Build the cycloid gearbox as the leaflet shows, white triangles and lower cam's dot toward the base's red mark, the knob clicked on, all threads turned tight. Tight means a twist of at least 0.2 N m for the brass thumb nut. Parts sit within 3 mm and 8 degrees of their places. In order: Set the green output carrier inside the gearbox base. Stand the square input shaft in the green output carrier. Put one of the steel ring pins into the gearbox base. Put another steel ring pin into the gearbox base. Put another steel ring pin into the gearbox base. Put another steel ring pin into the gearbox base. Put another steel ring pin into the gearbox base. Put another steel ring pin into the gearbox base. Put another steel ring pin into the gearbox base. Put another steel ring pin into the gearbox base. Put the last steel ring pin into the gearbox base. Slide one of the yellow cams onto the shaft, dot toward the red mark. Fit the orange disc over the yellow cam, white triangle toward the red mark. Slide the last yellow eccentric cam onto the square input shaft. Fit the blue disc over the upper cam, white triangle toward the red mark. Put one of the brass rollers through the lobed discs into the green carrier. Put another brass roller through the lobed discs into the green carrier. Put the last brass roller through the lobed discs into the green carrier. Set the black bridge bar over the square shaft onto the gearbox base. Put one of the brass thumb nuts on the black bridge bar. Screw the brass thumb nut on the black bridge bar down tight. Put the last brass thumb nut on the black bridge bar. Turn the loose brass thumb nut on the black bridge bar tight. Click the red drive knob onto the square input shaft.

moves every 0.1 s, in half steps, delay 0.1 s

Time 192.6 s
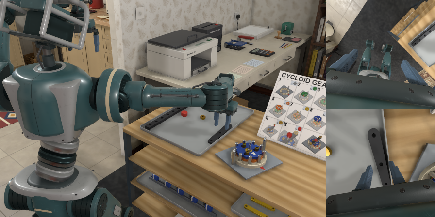C528 R562683547500600500579500439042e540614477 L414604573500600500598500481110e341562563

R521500530500502500500
R531504547500504500500
R535504561498504498500
R533502563498504498500
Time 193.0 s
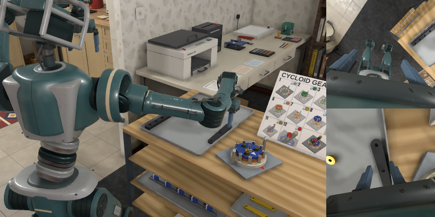C528 R568684555499600501578501437042e538637489 L414604573500600500598500481110e341562563

R533502557
R529508545500502498500
R523516536
R514524520500502498500
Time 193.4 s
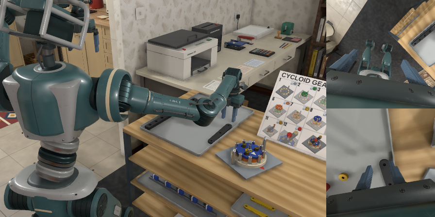C528 R574685565499600500577500436042e535640502 L414604573500600500598500481110e341562563

R506528506
R502524500
R500518498
R490510490
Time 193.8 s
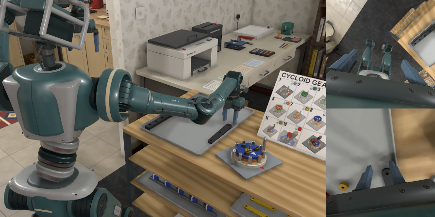C528 R576690568500600500576500435042e534642506 L414604573500600500598500481110e341562563

R482502484
R476500486
R470500493
R470500503
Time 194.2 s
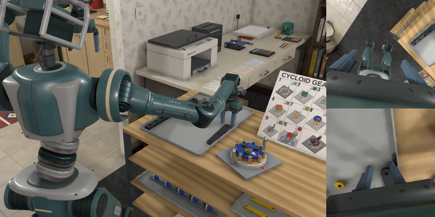C528 R571691565501600500576500435042e535642499 L414604573500600500598500481110e341562563

R470500509
R470502509
R474498508
R486484502500496500500e500502498
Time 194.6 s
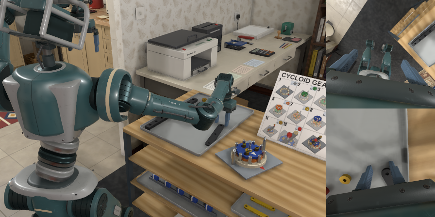C528 R565691567501600500576500435042e535643498 L414604573500600500598500481110e341562563

R496470490500490500500
R495468472500482502500
R489474456500478502500
R483484442500474500500
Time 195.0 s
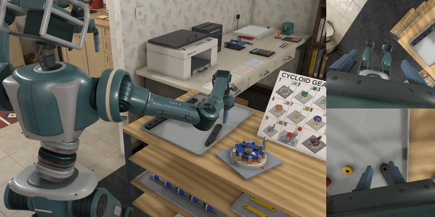C528 R563686564500600500581500441042e536641495 L414604573500600500598500481110e341562563

R481490436500472500500
R483492448500476502500
R487494466500482502500
R492496484
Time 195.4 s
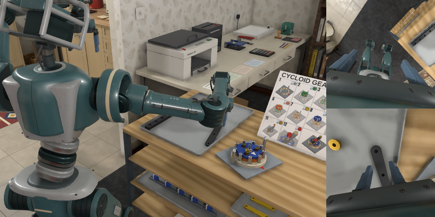C528 R559683552501600500591499458042e540627479 L414604573500600500598500481110e341562563

R498498494
hold
hold
R494510492
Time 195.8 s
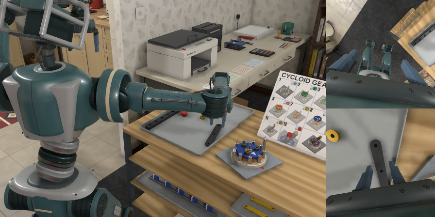C528 R558683550500600500592500462042e540619477 L414604573500600500598500481110e341562563

R488520482500504500500
R488522480500506500500
R490520482
R492520488500502500500
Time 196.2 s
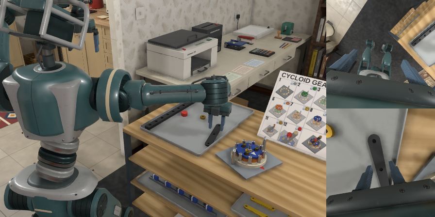C528 R556687547500600500591500459042e540607478 L414604573500600500598500481110e341562563

R494518494
R498516496
R500512500500500502460
R500506500500500500460
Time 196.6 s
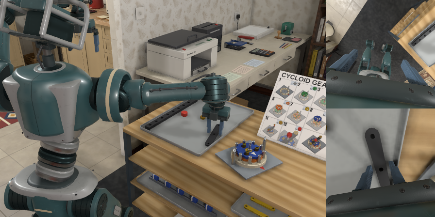C528 R555691545500600500591500459042e540607478 L414604573500600500598500481110e341562563

R502502500500500500463
hold
R500496500
R500482500
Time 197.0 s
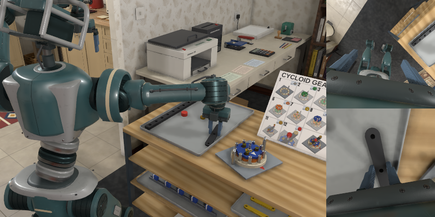C528 R555691545500600500591500459029e540608478 L414604573500600500598500481110e341562563

R502464496500502500500
R514454480500508500500
R529452459500516500500
R545452435500528500500
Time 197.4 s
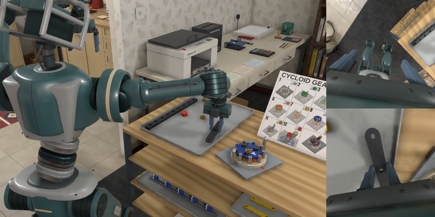C528 R557684542500600500589500455029e537596476 L414604573500600500598500481110e341562563

R558454415500536500500
R562456407500538500500
R564458403498538500500
R562460405498538500500
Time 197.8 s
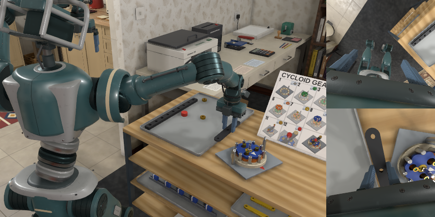C528 R570674523500600501574501432029e531583468 L414604573500600500598500481110e341562563

R560460411498536498500
R549466425498530498500
R537478443498524500500
R523498468500514500500
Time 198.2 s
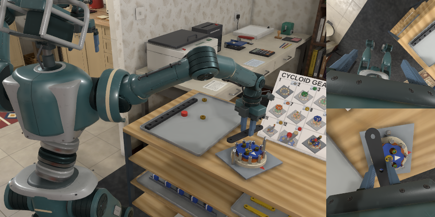C528 R581666505500600500554500416029e527579463 L414604573500600500598500481110e341562563

R510516486
R504520496
R500518500
hold
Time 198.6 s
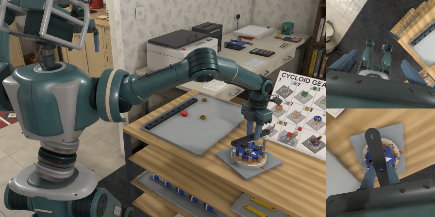C528 R584669502500600500551500414029e528581464 L414604573500600500598500481110e341562563

hold
R500500500
hold
R500502500
R500510500
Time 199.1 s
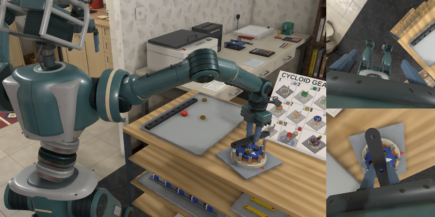C528 R584670502500600500551500414029e528581464 L414604573500600500598500481110e341562563

R500520500
R500526500
R500530500
R500526500
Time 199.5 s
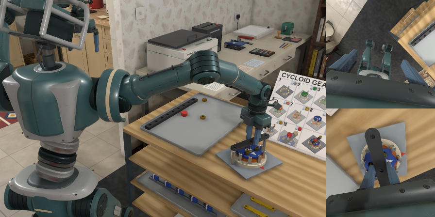C528 R584674502500600500551500414029e530584464 L414604573500600500598500481110e341562563

R500520500
R500510500
hold
hold
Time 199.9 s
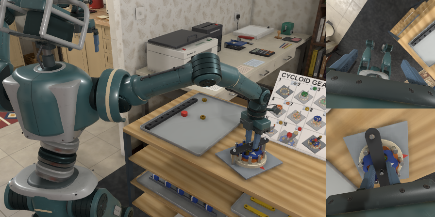C528 R584677502500600500551500414029e531585465 L414604573500600500598500481110e341562563

R500504500500500500510
R500504500500500500508
hold
hold
R500486500
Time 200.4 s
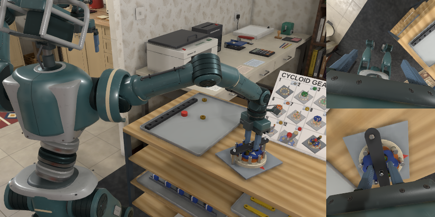C528 R584678502500600500551500414037e531585465 L414604573500600500598500481110e341562563

R500466500
R496458508
R490462520500498500500
R479476546500494500500
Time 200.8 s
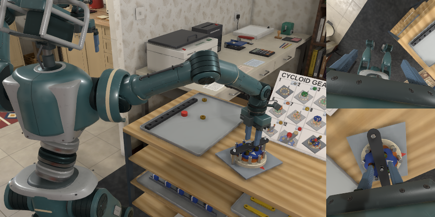C528 R583672503500600500551500414037e529582464 L414604573500600500598500481110e341562563

R465492575500490500500
R452504597500488500500e515512528
R446514611500486502500
R446518615500486500500
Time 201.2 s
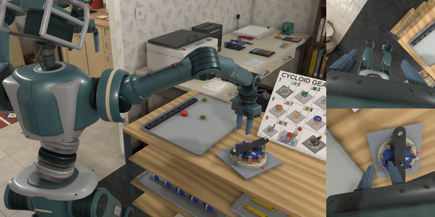C528 R576669518500600500556500417037e530582468 L414604573500600500598501481110e341562563

R446518613500486500500
R448516607502486500500
R454514595502488500500e519538552
R460510585502490500500e509516562
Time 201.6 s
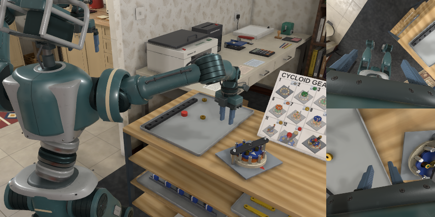C528 R563674545500600500566500425037e537592482 L414604573500600500598501481110e341562563

R460508587502490500500e497492580
R458510593502488500500e486480596
R456514597502486500500e476478604
R456518597502488500500e472488604
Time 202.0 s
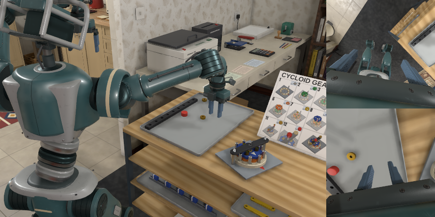C528 R553676565500600499572499431037e534589503 L414604573500600500598501481110e341562563

R463522581502490500500
R475528554502492500500
R487524530
R496510512
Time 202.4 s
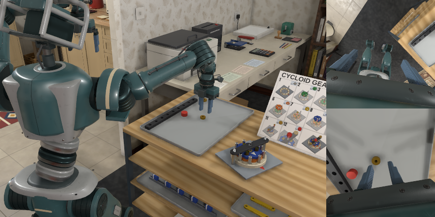C528 R546682579500600499577499436037e531591515 L414604573500600500598501481110e341562563

hold
hold
hold
R498516502
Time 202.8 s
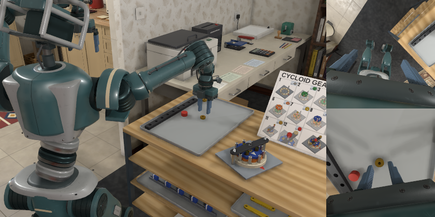C528 R546683580500600500577500436037e530591517 L414604573500600500598500481110e341562563

R494530502
R494532500
R496528500
R498520500
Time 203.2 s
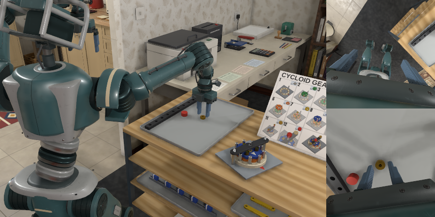C528 R545689581500600500577500436037e530594519 L414604573500600500598500481110e341562563

R500514500500500500463
hold
hold
hold
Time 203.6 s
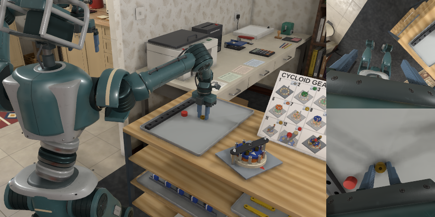C528 R545691581500600500577500436027e530595520 L414604573500600500598500481110e341562563

R500496500
R500482500
R500466496500496500500
R506458476500482500500
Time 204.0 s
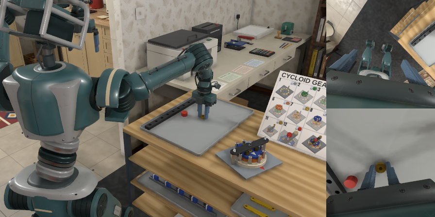C528 R545689581500600500577500436026e530593518 L414604573500600500598500481110e341562563

R511458450500466500500
R517462422500444502500
R522470402500430502500
R518480412498438502500e528536384
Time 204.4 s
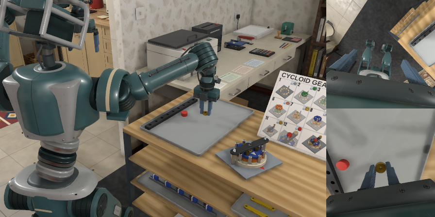C528 R548679567500600501594500465026e536591497 L414604573500600500598500481110e341562563

R511488432498450500500
R511490442498456500500e507526430
R511488440498456500500e495490446
R515486432498450500500e485460454
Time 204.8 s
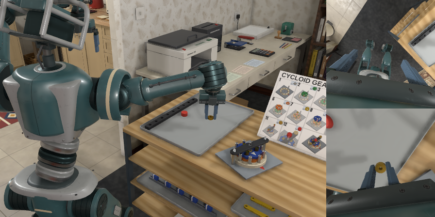C528 R551676552500600501600500504026e538596480 L414604573500600500598500481110e341562563

R519482424500446500500e477446454
R520482414500442500500
R522480400498430500500
R526478388498420500500
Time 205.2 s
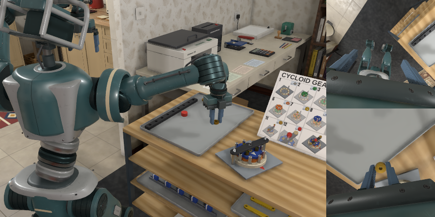C528 R555673534500600501589499546026e531584468 L414604573500600500598500481110e341562563

R526476384498418502500
R526476384498418502500
R526476388500420500500e457496425
R524478396500424500500e461506429
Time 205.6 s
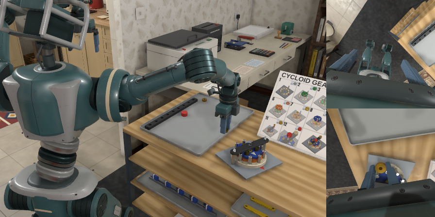C528 R561667509500600501545499589026e521579451 L414604573500600500598500481110e341562563

R519484416498438500500e469506449
R515492438498454500500
R509506466498474500500
R502518486498490500500
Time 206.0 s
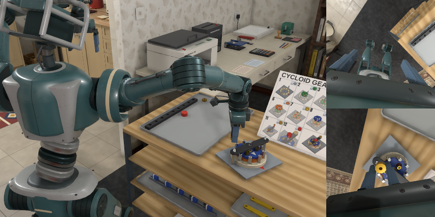C528 R565665492500600501505499600026e516580443 L414604573500600500598500481110e341562563

R500522498
R500516500
R500508500
hold
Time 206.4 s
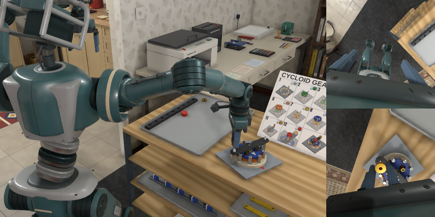C528 R565669491500600500503500600026e517581443 L414604573500600500598500481110e341562563

hold
R500510500
R500522498
R500524498
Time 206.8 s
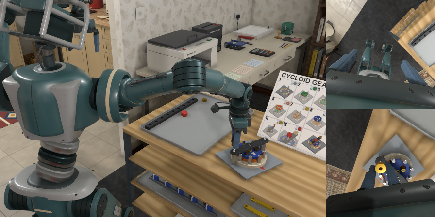C528 R565671491500600500503500600026e518582444 L414604573500600500598500481110e341562563

R500520500
R500510500
hold
hold
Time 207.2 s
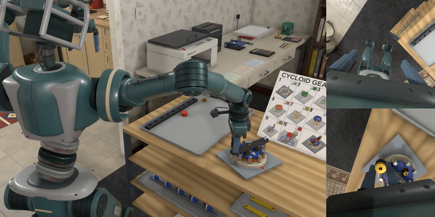C528 R565674491500600500503500600026e519583444 L414604573500600500598500481110e341562563

R500502502500550500500
R500502502500598500500
R500502500500614500500
R500502500498616500500
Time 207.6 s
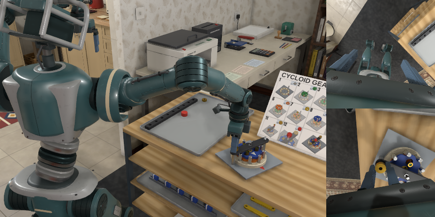C528 R565674491500600501558500582026e519579447 L414604573500600500598500481110e341562563

R502502500498616500500
R502502500498616498500
R502502500498616498500
R502502500500616498500
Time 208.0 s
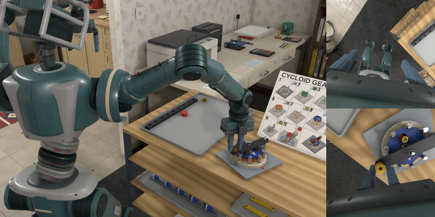C528 R565674491500600500600500506026e519573454 L414604573500600500598500481110e341562563

R502502500500616498500
R502502498500614498500
R502502498500614498500
R502502498498616500500
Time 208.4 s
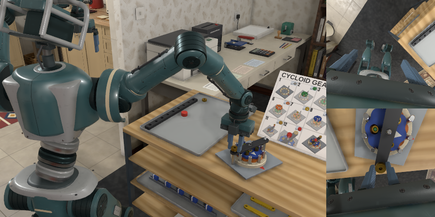C528 R565674491500600501576501435026e519569460 L414604573500600500598500481110e341562563

R502502498498616500500
R502502498498616498500
R502502498498616498500
R502500498498614500500
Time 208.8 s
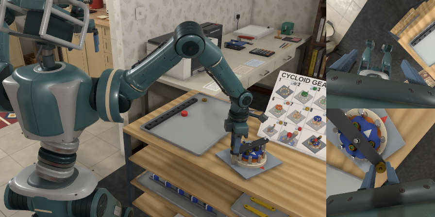C528 R565674491500600501485501401026e518563474 L414604573500600500598500481110e341562563

R502500496498614500500
R502500496498614498500
R502500496498616498500
R502500496498616500500
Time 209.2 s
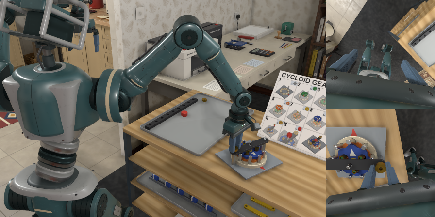C528 R565674491500600501421501439026e518562482 L414604573500600500598500481110e341562563

R502500496498616500500e499500550
R502500496498616500500
R502500496498614500500
R502498496498614500500
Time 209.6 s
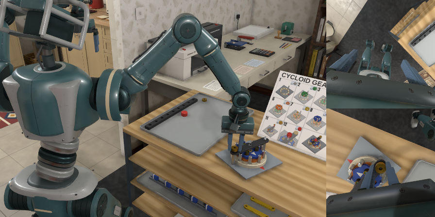C528 R564675491500600501406499534026e518562496 L414604573500600500598500481110e341562563

R502498496498616498500
R502498496498606498500
R502498496498566500500
hold
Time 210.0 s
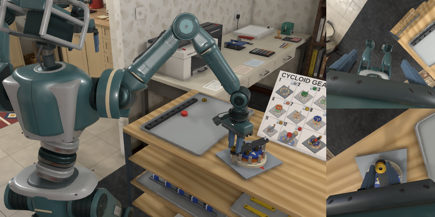C528 R564675491499600501453499588026e517564507 L414604573500600500598500481110e341562563

hold
hold
R504498496498500498510
R504498496498500498509
hold
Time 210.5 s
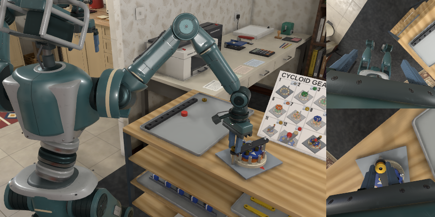C528 R564675491500600500454499589026e517564507 L414604573500600500598500481110e341562563

R500500500500498500500
R498500502500472500500
R498500500500426502500
R500500500500396502500
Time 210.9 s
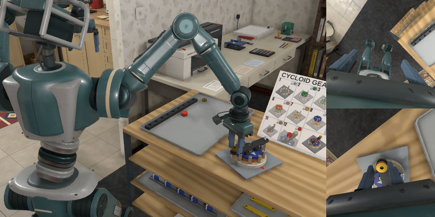C528 R565674491500600500440500580035e517563504 L414604573500600500598500481110e341562563

R500502500500388502500
R500500500500386500500
R500500500500386500500
R498500500500388502500
